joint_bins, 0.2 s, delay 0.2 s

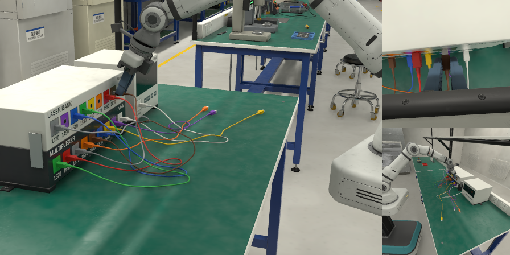R joints -29 42 74 -4 39 9, 715 348 155, 40 17 -90, 38 -93 0, 11. Torso joints 421. Base. Camera -304 1319 521, 59 -74 -32, -78 -63 3

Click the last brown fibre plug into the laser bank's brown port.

129 132 121 129 131 127 1 128 128 128 128
